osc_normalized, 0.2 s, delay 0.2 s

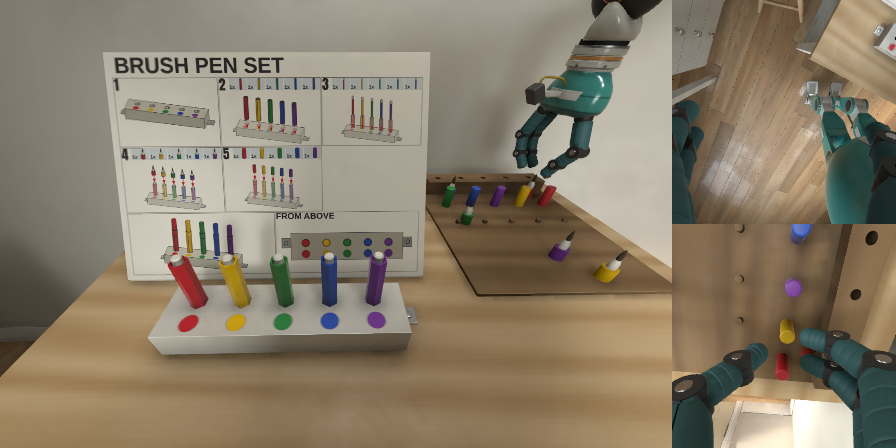R 425 -547 96, 1 1 -100, 97 -24 1, 25, tips 0 -22 145, 12 20 146, -12 20 146. L 313 357 418, 0 -1 -100, 1 -100 1, 126, tips 0 75 145, 12 -74 147, -12 -74 147. Base. Head -24 37. Camera 188 -36 276, 73 -33 -60, -41 -91 0

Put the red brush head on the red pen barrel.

[0.000, 0.000, 0.000, 0.000, 0.000, 0.000, 0.61, 0.000, 0.000, 0.000, 0.000, 0.000, 0.000, 0.000, 0.000, 0.000, 0.000, 0.000, 0.000, 0.000, 0.000, 0.000, -1.00, 0.000, 0.000, 0.000, 0.000, 0.000, 0.000, 0.000, 0.000, 0.000, 0.000, 0.000, 0.000, 0.000, 0.000]
